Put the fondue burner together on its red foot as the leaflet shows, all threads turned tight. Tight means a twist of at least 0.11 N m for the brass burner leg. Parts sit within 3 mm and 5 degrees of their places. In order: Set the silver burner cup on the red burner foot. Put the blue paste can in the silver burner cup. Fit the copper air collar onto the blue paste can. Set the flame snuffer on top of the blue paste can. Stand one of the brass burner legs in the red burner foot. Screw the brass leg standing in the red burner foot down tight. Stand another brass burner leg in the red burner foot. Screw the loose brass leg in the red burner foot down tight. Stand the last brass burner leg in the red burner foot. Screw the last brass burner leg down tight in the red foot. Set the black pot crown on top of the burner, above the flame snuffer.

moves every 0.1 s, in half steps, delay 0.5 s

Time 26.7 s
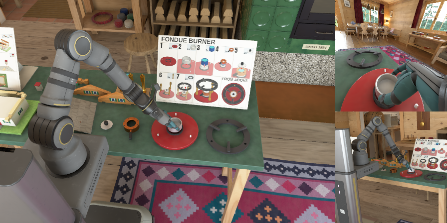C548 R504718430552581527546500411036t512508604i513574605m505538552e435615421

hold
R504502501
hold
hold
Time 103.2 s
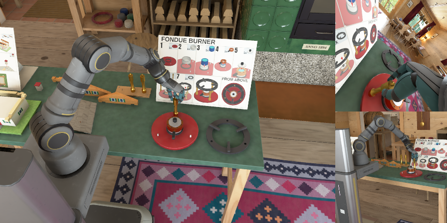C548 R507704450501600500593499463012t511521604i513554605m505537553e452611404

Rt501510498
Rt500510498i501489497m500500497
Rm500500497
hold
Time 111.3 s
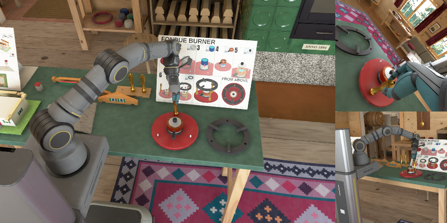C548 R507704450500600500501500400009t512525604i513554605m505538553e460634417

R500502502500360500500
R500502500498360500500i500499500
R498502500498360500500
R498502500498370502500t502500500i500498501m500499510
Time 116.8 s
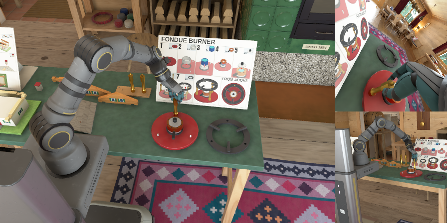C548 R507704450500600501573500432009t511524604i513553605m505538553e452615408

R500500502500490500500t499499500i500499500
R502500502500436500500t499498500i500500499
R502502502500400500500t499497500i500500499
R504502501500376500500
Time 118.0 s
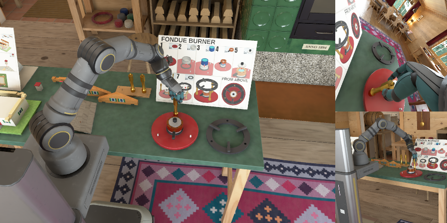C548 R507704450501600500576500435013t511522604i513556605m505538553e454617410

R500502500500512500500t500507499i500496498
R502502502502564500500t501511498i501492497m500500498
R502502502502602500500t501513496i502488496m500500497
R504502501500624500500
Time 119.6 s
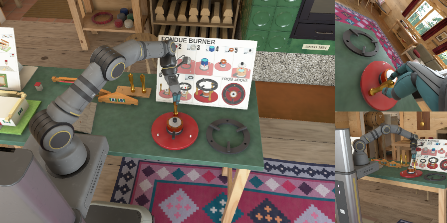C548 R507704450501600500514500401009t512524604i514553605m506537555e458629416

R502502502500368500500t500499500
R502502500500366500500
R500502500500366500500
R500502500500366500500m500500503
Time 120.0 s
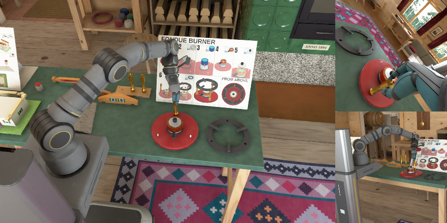C548 R507704450500600500517500401011t512523604i513556605m506537556e459632417

R498502500500368500500t501500500i500501500m500500504
R498504500498382502500
R498504500498402502500t501500500i499497500m500500504
R500504500500432502500t501502500i500498500
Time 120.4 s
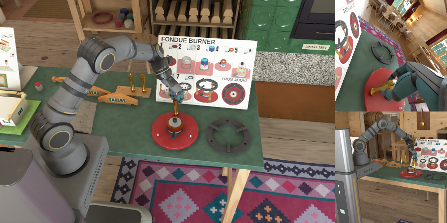C548 R507704450501600500575500434013t511521604i514556605m506537556e453617411

R500502502500458500500t501507499i500494499m500500501
R502502502t501512498i501490497m500500497
Rt501512497i501488496
Rt501511497i502487496
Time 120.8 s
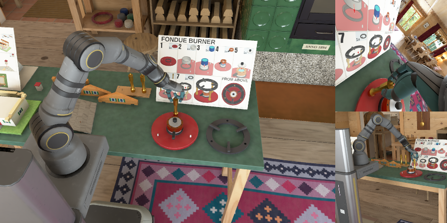C548 R507704450500600500600500495013t512521604i514557605m506537559e449607401

Rm500500497
Rt500511497
Rm500500497
R502502502500504502500
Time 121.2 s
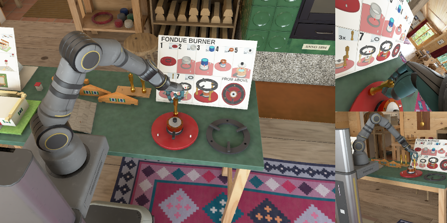C548 R506704450501600500598500519009t513524604i513554605m506537560e448605397

R502502502500522502500m500500498
R502502502500546500500
R504502501500580500500m500501498
R504502501500606500500
R504502501500624500500
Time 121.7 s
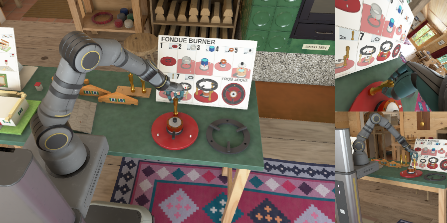C548 R506704450501600500598500520008t513524604i513554605m506537556e448605397

R502502502500634500500
R500502502500638500500t503513497i501490497
R500502502498638500500
R500502502498638500500
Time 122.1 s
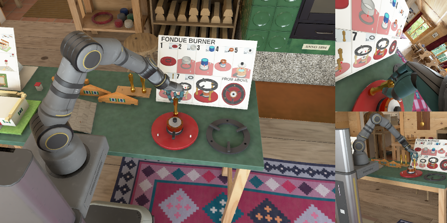C548 R506704450500600500600500501009t512524604i513553605m506537554e449606399

R500502502498634500500
R500502502498620500500
R500502502498594500500t503509498i501491498
R500502502500542502500t500503499i500497499
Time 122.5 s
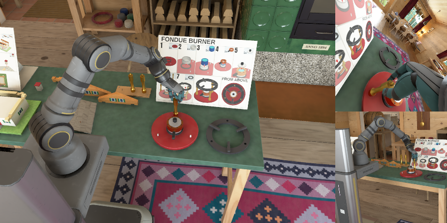C548 R507704450500600501579500439009t511524604i513553605m506538553e452614408

R502502502500488502500t499499500i500499500
R502502502500436502500t499498500i500501500
R502502502500398500500t499498500i500501500
R502502502500376500500t499497500i500502500
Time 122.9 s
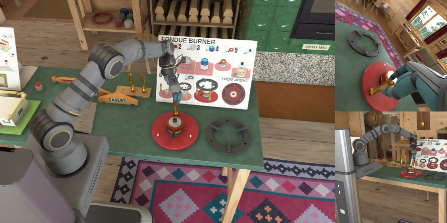C548 R507704450501600500520500402009t512525604i513554605m506538553e458629416

R502502502500366500500
R502502502500362500500m500500501
R500502502500362500500t501500500m500499504
R500504500500362500500t501500500m500498506
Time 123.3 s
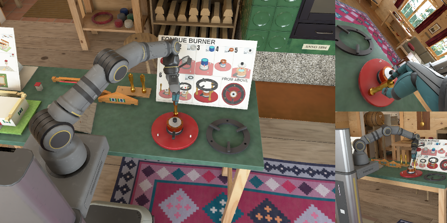C548 R507704450500600500511500401011t512523605i513556606m506538553e459632417

R498504500500366500500t501504500i500495500m499499508
R498504500500380500500t501502500
R498504500500406502500t501505499i501494498m500501503
R500504500500456502500t500509498i501492497m500501498
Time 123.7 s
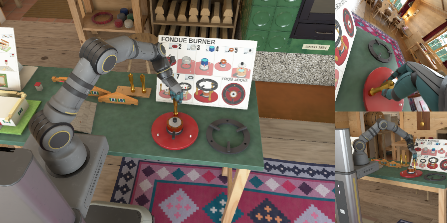C548 R507704450500600500570500429015t511521605i513558606m506538553e454617410

R502502500500512502500t501513497i502489496m500500497
R502502502500566500500t500511497
R504502501500602500500t500511497i502488497m500500497
R504502501500624500500
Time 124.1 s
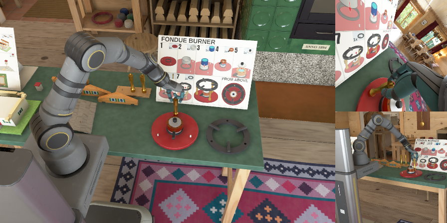C548 R507704450501600500600499491011t513522605i513555606m505536561e449607400

R502502502500634500500m500500497
R500502502498638500500t502513497i501490497
R500502502498638500500t503513496m500500498
R498502502498638500500
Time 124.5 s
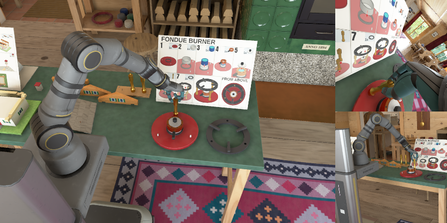C548 R507704450500600500600500501009t513524604i513553605m505537559e449606399

R498502502498634500500t504513496m500500498
R500502502498620500500
R501502504500594502500t503509498i501492497
R501502504500544502500t500503499i500497499m500500501
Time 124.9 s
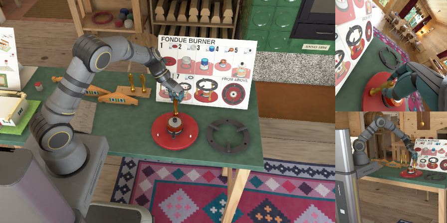C548 R507704450500600501579500439009t511523604i513552605m505537556e453615408

R501502504500490502500t499499500i500499500
R502502502500438500500t499498500i501500500
R502502502500400500500t499497500i500501500
R502502502500378500500t499497500
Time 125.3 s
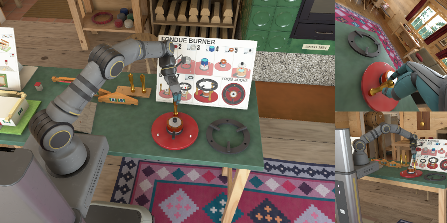C548 R507704450501600500520500402008t512524604i513553606m505537554e458629416

R502502502500368500500i500501500
R502502502500364500500t499500500
R500502500500364500500t500501500i500501500m500500502
R498502502500364500500t501500500m500500504
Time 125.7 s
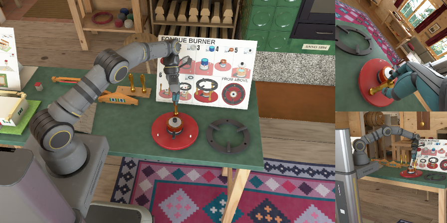C548 R507704450500600500510500401011t512523604i513556606m505537555e460632417

R498504500500368500500m500500504
R498504500500382502500m500500502
R498504500498402502500i500496499m500500504
R500504500500432502500t500502500
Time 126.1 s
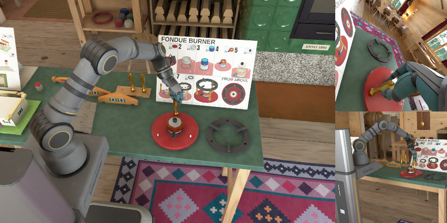C548 R507704450500600500569500427014t511521604i513557606m505537555e454617410

R502502502500458500500t501506499i501493498m500500501
R502502502t501510498i501490497m500500497
Rt501511498i501489497m500500497
Rm500500497
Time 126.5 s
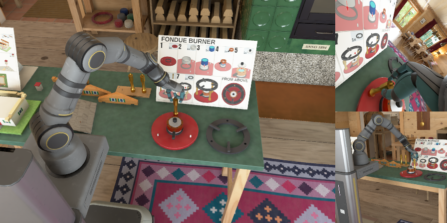C548 R507704450501600500599499489014t512521604i513558606m505537559e450608400

Rt501510497i502489497m500500497
hold
Rm500500497
R504502501500504500500
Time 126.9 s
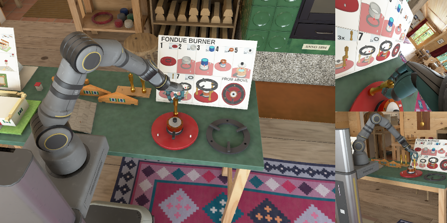C548 R506704450500600500598500519009t513523604i513554605m505536560e449605397

R502502502500522500500
R504502501500544500500m500501498
R504502501500576502500
R504502501500602500500
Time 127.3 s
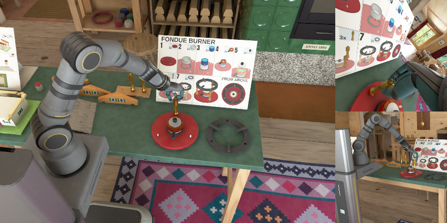C548 R506704450500600500598500520008t513524604i513553605m506537556e449605396

R502502502500622500500
R500502502500630500500
R500502502500634500500
R500502500498634500500
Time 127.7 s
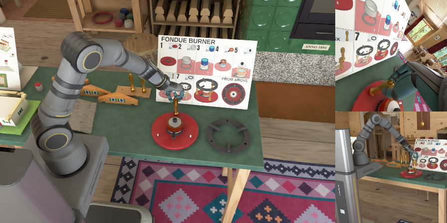C548 R507704450501600500600499507009t513524604i514553605m506537554e449606397

R500502502498634502500
R498502502498630502500
R498502502498616502500
R501502504498590500500t502508498i500493498
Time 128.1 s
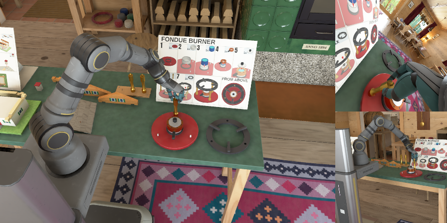C548 R507704450500600501586500448009t512523604i514552605m506538553e451611405

R501502504500542500500t500503499i500497499
R503502504500490500500t499499500i501500500
R502502502500438500500t500498500i501500500
R502502502500400500500
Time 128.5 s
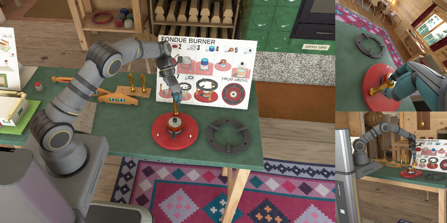C548 R507704450500600500532500405009t512523604i514553605m506538553e457624414

R502502502500380500500t500499500
R502502502500370500500
R502502502500368500500
R500502502500366500500
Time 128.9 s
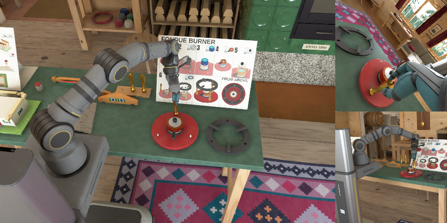C548 R507704450500600500511500401011t512523604i514555605m506538553e460632417

R500502500500366500500
R498504500498370502500t501499501i499499500m500499509
R498504500498384502500t501502500
R498504500500408502500t501507499i500494498m500500506
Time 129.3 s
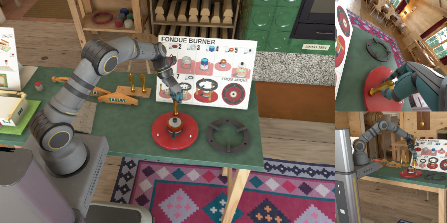C548 R507704450501600500566500425012t512522604i514555605m506538553e455620411

R500502500500452500500t501512497i501489497m500501498
R500502500500494500500t501512497i502488496m500500497
R502502502500526500500m500500497
R502502502500538500500m500500497
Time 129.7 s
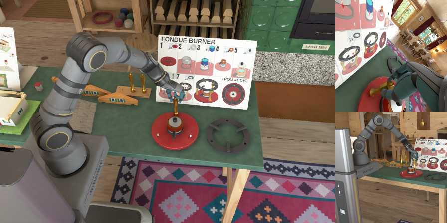C548 R507704450500600500599500485012t512520604i513554605m506536558e450609402

R502502502500532502500t500510498
R502502502500520500500m500500497
hold
R502502502500504500500
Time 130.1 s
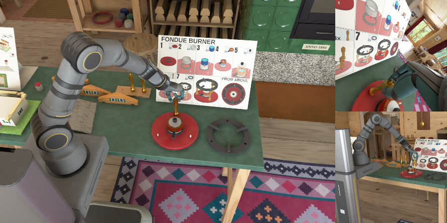C548 R506704450500600500599500511009t513524604i513553605m506537559e449605397

Rt502510497m500501498
hold
hold
R502502502500514500500t503518494i503481493
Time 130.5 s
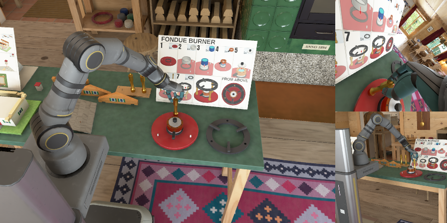C548 R507704450500600500600500495009t512524604i514553605m506537555e449607399

R502502502500532500500t504527489i504473487
R502502502500554500500t504527488i504472486
R502502502500572500500t505528488
R502502502500584500500
R502502502500590500500
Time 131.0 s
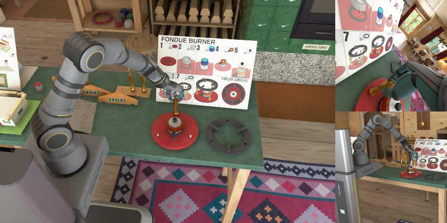C548 R507704450500600500600500494009t512524604i514553605m506538553e449607400

R502502502500592500500
R502502502500592500500
R502502500500592500500t508525490i504476489
R502502500498590502500t509517494i502483493m500500499
